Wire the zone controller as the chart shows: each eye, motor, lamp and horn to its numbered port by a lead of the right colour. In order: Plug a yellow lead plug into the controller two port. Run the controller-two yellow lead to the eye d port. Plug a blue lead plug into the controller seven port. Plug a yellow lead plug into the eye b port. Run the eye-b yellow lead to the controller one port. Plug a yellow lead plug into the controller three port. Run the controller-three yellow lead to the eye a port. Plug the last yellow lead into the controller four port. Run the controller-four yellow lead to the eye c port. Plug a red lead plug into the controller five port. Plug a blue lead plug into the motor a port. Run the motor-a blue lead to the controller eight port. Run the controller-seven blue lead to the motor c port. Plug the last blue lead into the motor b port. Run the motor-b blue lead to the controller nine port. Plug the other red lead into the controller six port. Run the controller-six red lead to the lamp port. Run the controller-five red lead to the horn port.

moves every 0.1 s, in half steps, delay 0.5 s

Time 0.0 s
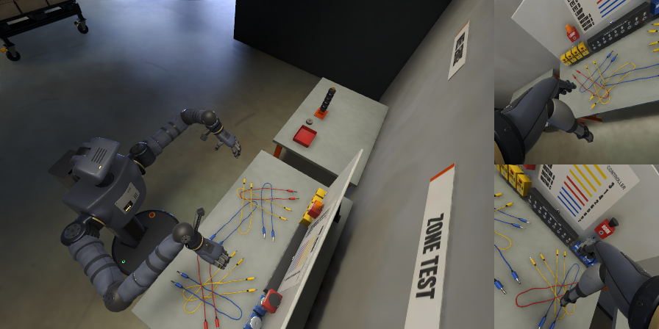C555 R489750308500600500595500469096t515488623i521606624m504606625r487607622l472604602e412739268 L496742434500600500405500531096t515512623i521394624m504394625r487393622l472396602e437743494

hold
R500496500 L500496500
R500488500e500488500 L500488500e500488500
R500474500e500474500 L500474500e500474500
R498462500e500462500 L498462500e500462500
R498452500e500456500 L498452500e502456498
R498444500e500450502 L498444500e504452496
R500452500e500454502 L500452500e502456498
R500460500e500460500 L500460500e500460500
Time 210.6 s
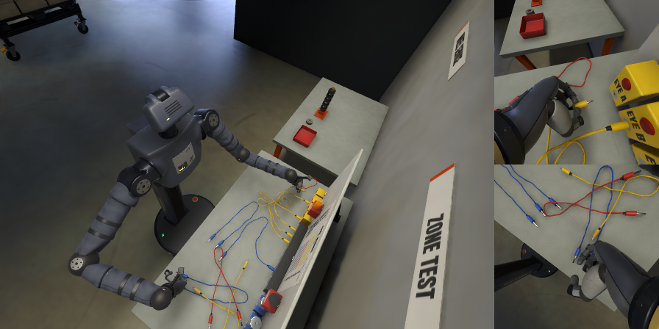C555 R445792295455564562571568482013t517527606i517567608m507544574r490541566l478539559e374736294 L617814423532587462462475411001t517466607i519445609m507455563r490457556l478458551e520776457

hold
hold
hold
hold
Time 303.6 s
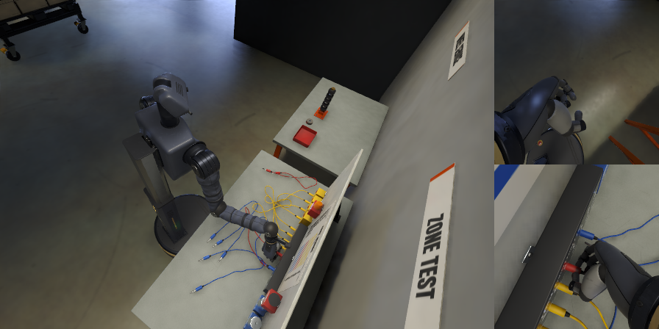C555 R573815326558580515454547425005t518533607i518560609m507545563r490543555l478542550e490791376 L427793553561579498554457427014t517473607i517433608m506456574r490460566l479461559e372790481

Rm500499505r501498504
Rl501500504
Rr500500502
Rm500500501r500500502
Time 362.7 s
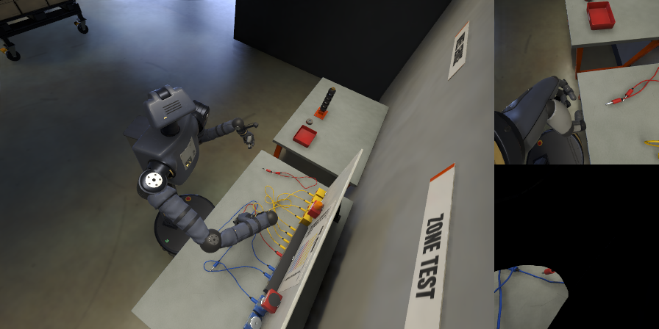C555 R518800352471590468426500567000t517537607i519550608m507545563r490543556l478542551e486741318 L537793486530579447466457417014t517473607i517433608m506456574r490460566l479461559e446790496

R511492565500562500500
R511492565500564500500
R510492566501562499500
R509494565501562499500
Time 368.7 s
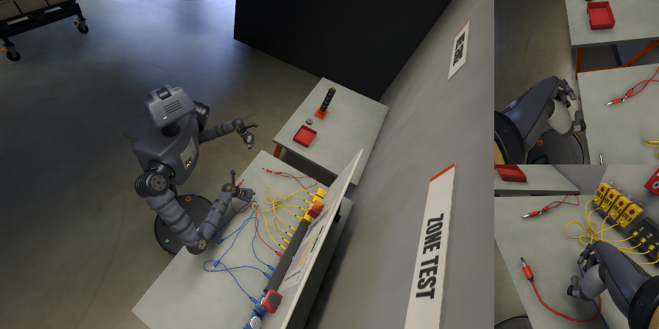C555 R527811408499596529600500504016t517526607i517569608m507544574r490540566l478539560e469765319 L537793486530579447466457417014t517473607i517433608m506456574r490460566l479461559e447790496

R487484434500442500500e489442472
R489492432499442499500e487466482
R487498431499440499500
R484500431500438500500
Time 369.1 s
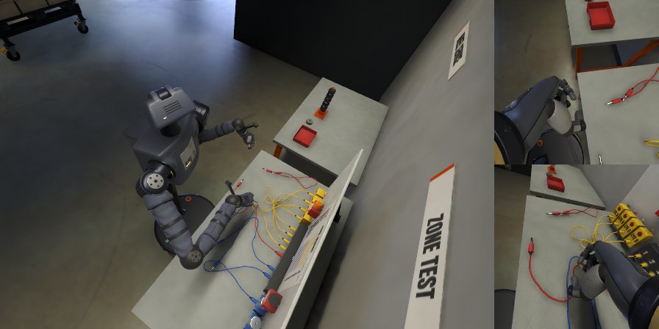C555 R523801394487596523588501547016t517526607i517569608m507544574r490540566l478539560e468744302 L537793486530579447466457417014t517473607i517433608m506456574r490460566l479461559e447790496

R483500432500436500500
R483500429499436499500
R483502429499436499500
R483508429499436499500
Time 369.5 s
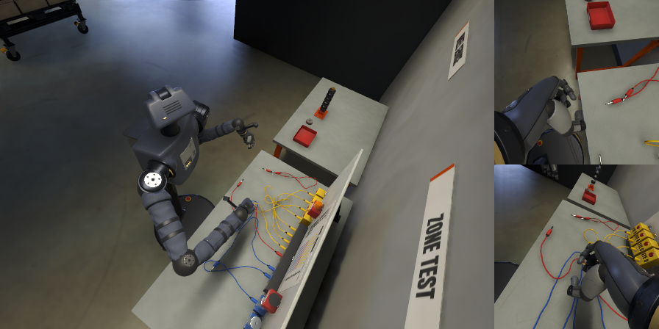C555 R520797379480597515561500579016t517526607i517569608m507544574r490540566l478539560e464731295 L537793486530579447466457417014t517473607i517433608m506456574r490460566l479461559e447790496

R483516429499436499500e518498510
R483526429499436499500e520498511
R483534429499436499500e518504513
R483544429499436499500e518510516
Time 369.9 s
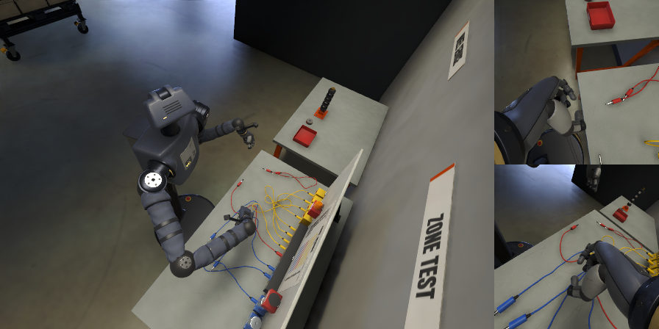C555 R516797364477597505520500598016t517526607i517569608m507544574r490540566l478539560e463732294 L537793486530579447466457417014t517473607i517433608m506456574r490460566l479461559e446790496

R483550429499438499500e518512516
R482552434497442500500e516506513
R484550442497448500500e516504513
R490542456499460499500e514506511
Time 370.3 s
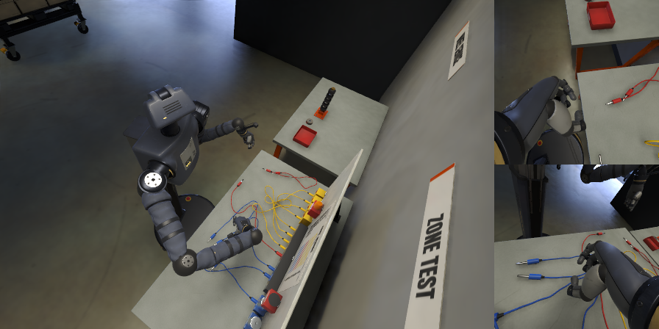C555 R513800348479598495474500597016t517526607i517569608m507544574r490540566l478539560e465732295 L537793486530579447466457417014t517473607i517433608m506456574r490460566l479461559e447790496

R493532470500474500500
R494520486500486500500
R497512494
R500506500
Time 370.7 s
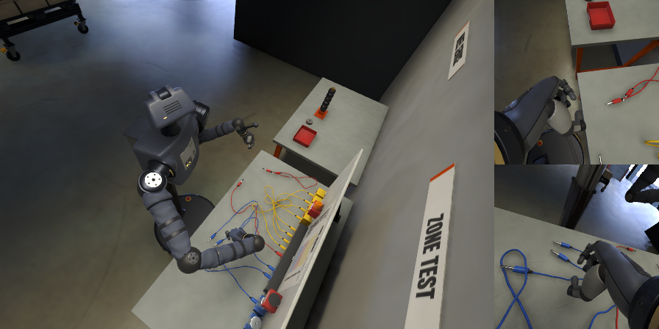C555 R509809334484598487435500576016t517526607i517569608m507544574r490540566l478539560e468734298 L537793486530579447466457417014t517473607i517433608m506456574r490460566l479461559e447790496

hold
hold
R493508499
R484518496
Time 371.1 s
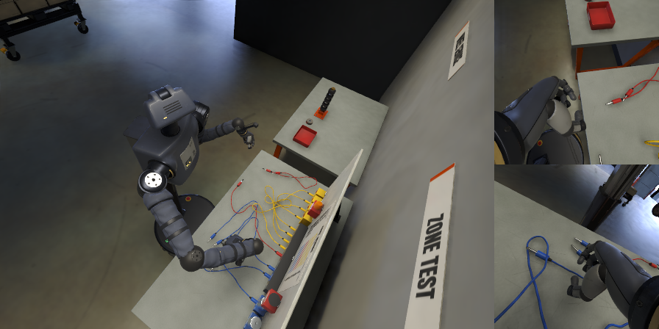C555 R507816327488598484420500560016t517526607i517569608m507544574r490540566l478539560e470735300 L537793486530579447466457417014t517473607i517433608m506456574r490460566l479461559e447790496

R477530492500502500500
R476536490
R482536493500502500500
R492530497
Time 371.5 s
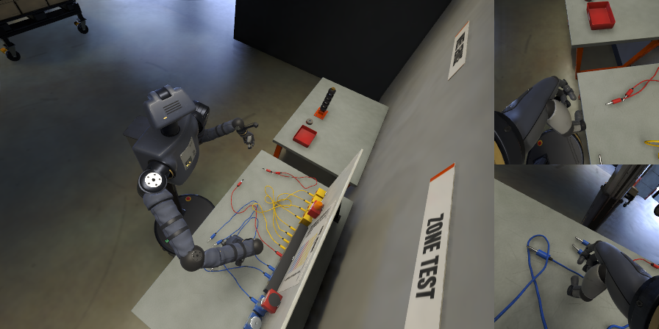C555 R507817327488598484420500560016t517526607i517569608m507544574r490540566l478539560e470736300 L537793486530579447466457417014t517473607i517433608m506456574r490460566l479461559e447790496

R499522501
R501516501
hold
hold
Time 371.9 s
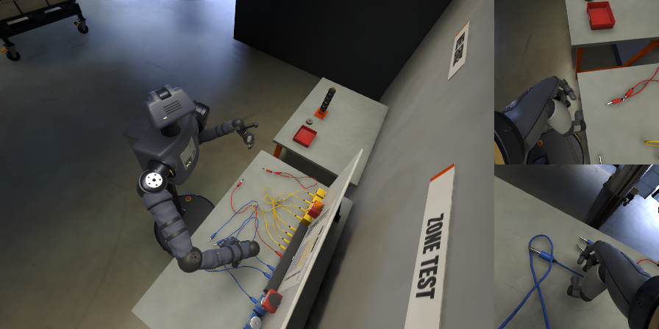C555 R503823325488598484421500561016t517526607i517569608m507544574r490540566l478539560e468738299 L537793486530579447466457417014t517473607i517433608m506456574r490460566l479461559e447790496

hold
Rt501505499i501495500
hold
R500500500i500495500
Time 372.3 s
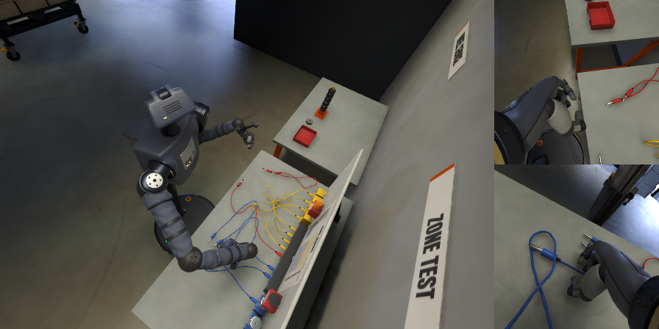C555 R502828325488598484421500561016t517526607i517569608m507544574r490540566l478539560e468741300 L537793486530579447466457417014t517473607i517433608m506456574r490460566l479461559e447790496

Rt500502500i500495500
Ri500495500
Rt500501500i501495500
Rt500503500i501495500
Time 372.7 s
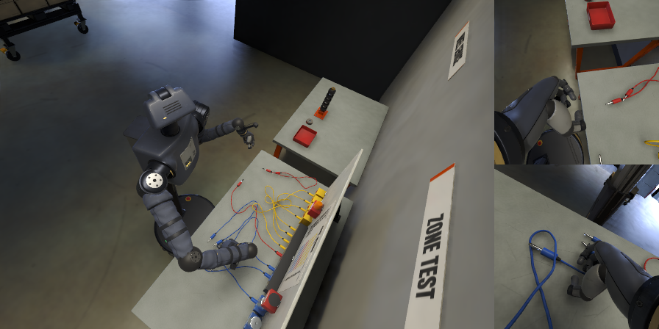C555 R502828325488598484421500561012t517528606i518566608m507544574r490540566l478539560e468741300 L537793486530579447466457417014t517473607i517433608m506456574r490460566l479461559e447790496

Rt500504500i501495500
Rt500504500i500495500
Rt500503500i500495500
Rt500503500i500495499
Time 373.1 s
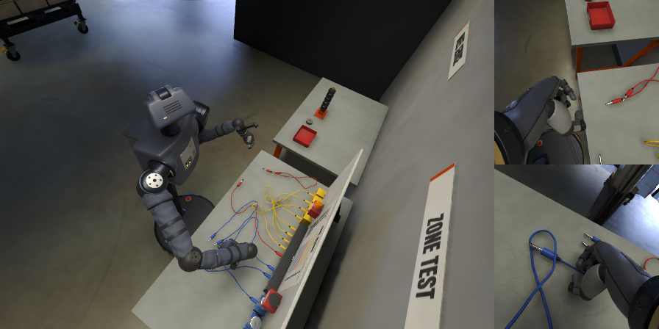C555 R502828325488598484421500561006t517531606i518560608m507544574r490540566l478539560e468741300 L537793486530579447466457417014t517473607i517433608m506456574r490460566l479461559e447790496

Rt500503500i501495499
Rt500503500i501495499
Rt500504500
Rt500505499
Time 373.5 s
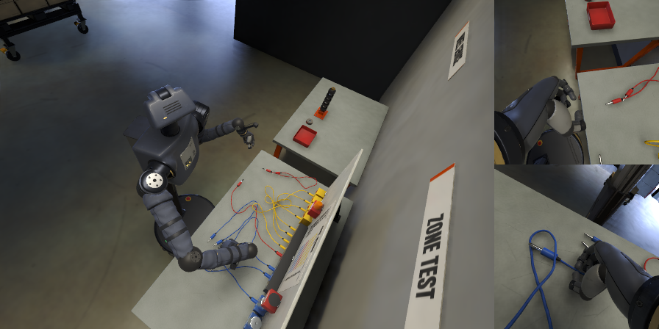C555 R502828325488598484421500561000t518535606i519554608m507544574r490540566l478539560e468741300 L537793486530579447466457417014t517473607i517433608m506456574r490460566l479461559e447790496

Rt500503498i500497498
Rt500508495i501492494m500500498r500500498l500500498
Rt501512492i502489491m500500497r500500497l501500497
Rt502514492i503488491m500500497
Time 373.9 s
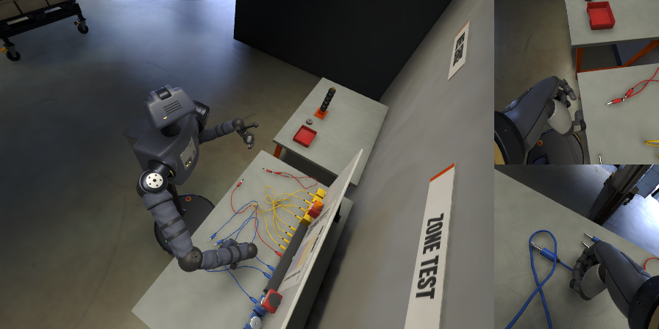C555 R502828325488598484421500561000t518537607i520550608m507544574r490540566l478539560e468741300 L537793486530579447466457417014t517473607i517433608m506456574r490460566l479461559e447790496

Rt501514492m500500497r500500497l501501497
Rm500500497r500500497
Rm500500497l500500498
Rm500500497r500500497l500500498
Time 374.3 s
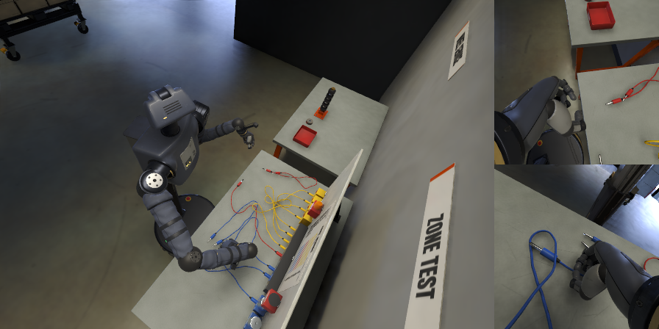C555 R502828325488598484421500561000t518537607i520550608m507544573r490540565l478539559e468741300 L537793486530579447466457417014t517473607i517433608m506456574r490460566l479461559e447790496

R503500503m500500497l500500498
R504498507499502501500m500500497r500501497l500501498
R514496517m500500497l500501498
R524496527497502503500
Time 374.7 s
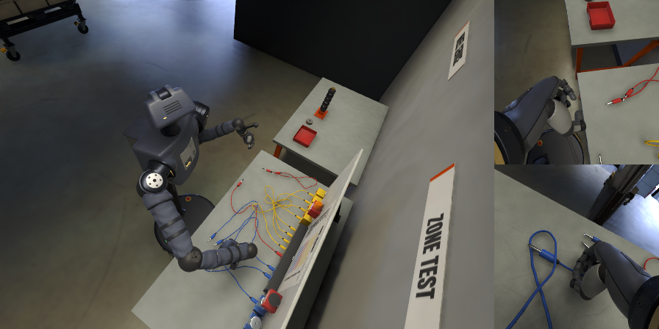C555 R502828325488598484421500561000t518537607i519550608m507544569r490540561l479540555e468741300 L537793486530579447466457417014t517473607i517433608m506456574r490460566l479461559e447790496

R531498537497502503500m500501498r500501499
R534498540497502503500l500501499e537502534
R533498538497502503500
R534498537r499501499
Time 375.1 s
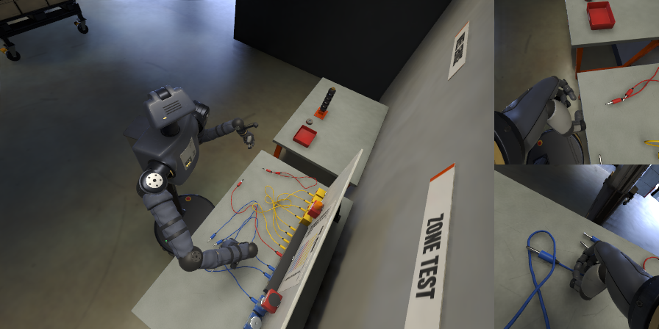C555 R503828326487598483421500562000t518537607i519550608m507544565r490540558l479541553e468741301 L537793486530579447466457417014t517473607i517433608m506456574r490460566l479461559e447790496

R530500533497502500500
R524500527497502500500r499501499
R514500517r500501499
hold
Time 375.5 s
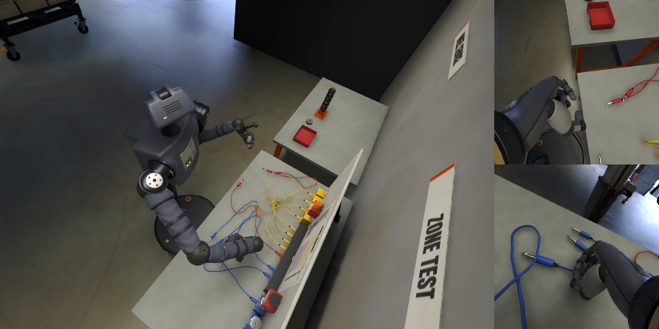C555 R510828333485597482422500563000t518537607i519550608m507545563r490541557l478542551e474743306 L537793486530579447466457416014t517473607i517433608m506456574r490460566l479461559e447790496

hold
R500500500
hold
Rt501512493i502490492r500500501
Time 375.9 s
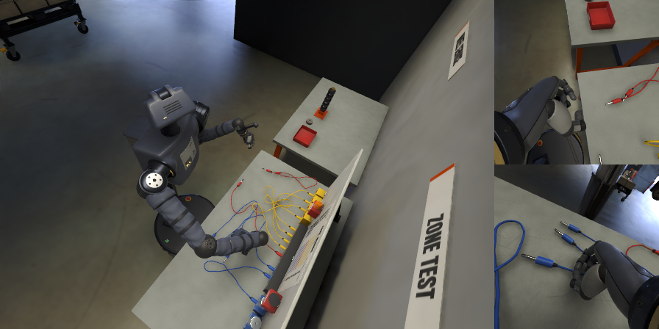C555 R515827340484597480423500564000t518537607i519550608m507545563r490542556l478542551e480744313 L537793486530579447466457417014t517473607i517433608m506456574r490460566l479461559e447790496

Rt501504496i501499496m500498503r500499502l500500502
Rt500494499i499512499m499499508r500498505l501497505
Rt499489501i497517500m499499511r500498508l501497507
Rt499488502i497516501m500499507r500499507
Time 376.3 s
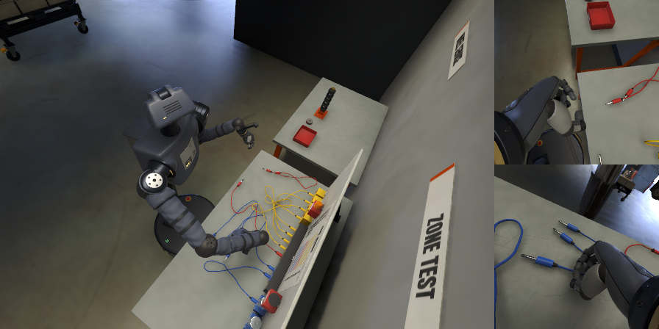C555 R516827340484597480423500564000t518537607i519550608m507545563r490543556l478542551e481744314 L537793486530579447466457417014t517473607i517433608m506456574r490460566l479461559e447790496

Ri499508500m500500502l500500504
Rt500498499i500502500m500500501r500500502l500500502
hold
Rr500500501
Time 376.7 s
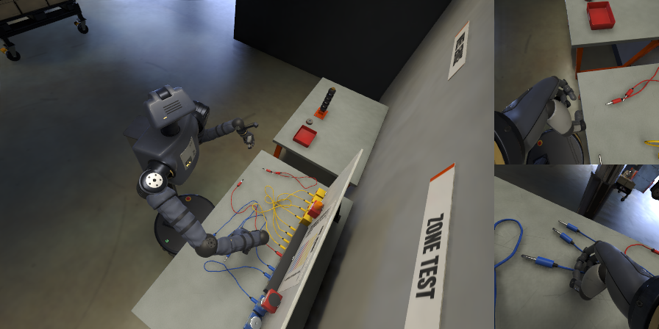C555 R516827340484597480423500564000t518536606i519556607m506543568r490541559l478540554e481744314 L537793486530579447466457417014t517473607i517433608m506456574r490460566l479461559e447790496

hold
R500498500
R500494500
R500488500
R499480499
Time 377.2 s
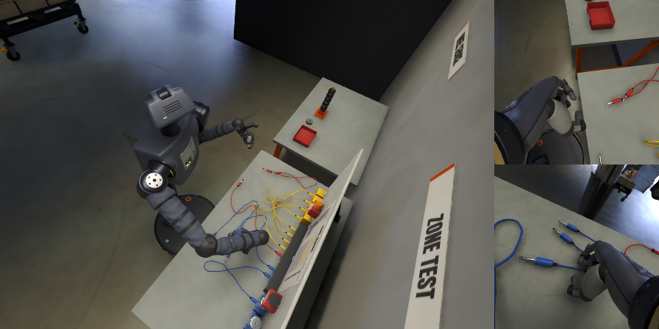C555 R516827340484597480423500564014t517526606i517568608m506543574r490540566l478539559e481744314 L537793486530579447466457417014t517473607i517433608m506456574r490460566l479461559e447790496

R499474496499500501500
R497472489496496504500
R494476480494492506500
R491480469492488508500
R489484463489486508500e510482499
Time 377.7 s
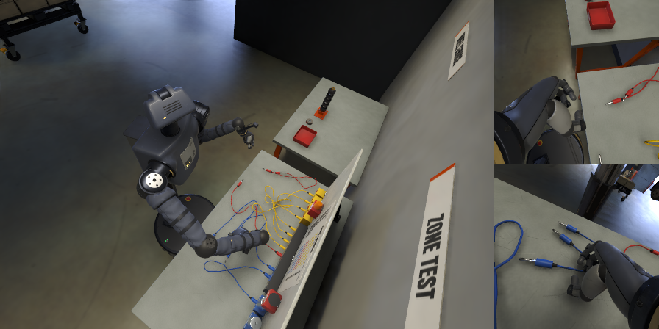C555 R516826340484597480423500564014t517526606i517568608m506543574r490540566l478539559e481743314 L537793486530579447466457417014t517473607i517433608m506456574r490460566l479461559e447790496

R489488463487486510500
R490490467489488508500
R493492476492492506500
R496494484494494503500
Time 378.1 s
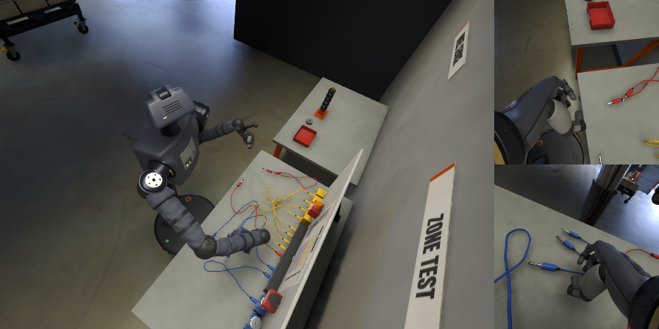C555 R515820337482596477421500561014t517526606i517568608m506543574r490540566l478539559e481741312 L537793486530579447466457417014t517473607i517433608m506456574r490460566l479461559e447790496

hold
hold
hold
R494508497500496500500
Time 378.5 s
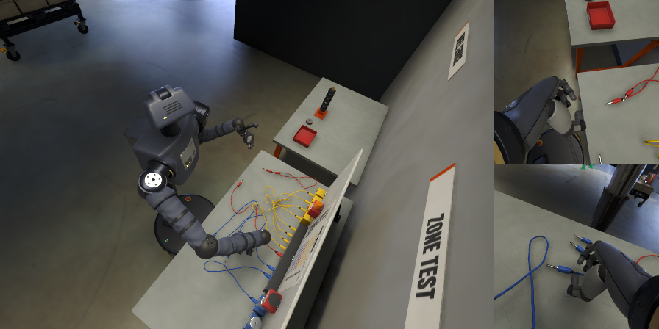C555 R512818329479592467415500553014t517526606i517568608m506543574r490540566l478539559e482738311 L537793486530579447466457417014t517473607i517433608m506456574r490460566l479461559e447790496

R487518496500490500500
R482530493500486500500
R482536493500486500500
R486536494500488500500
R493530499
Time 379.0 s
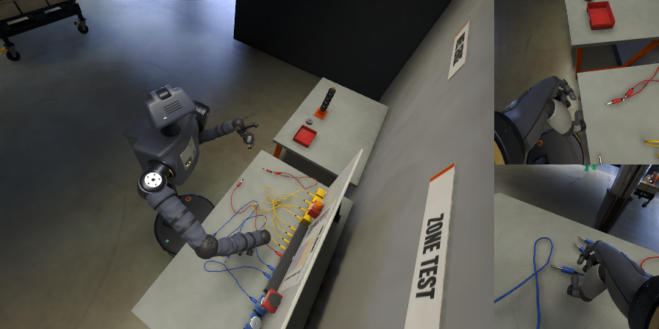C555 R512817327479591465414500551014t517526606i517568608m506543574r490540566l478539559e482737311 L537793486530579447466457417014t517473607i517433608m506456574r490460566l479461559e447790496

R497524500
R500516500
R500508500
hold
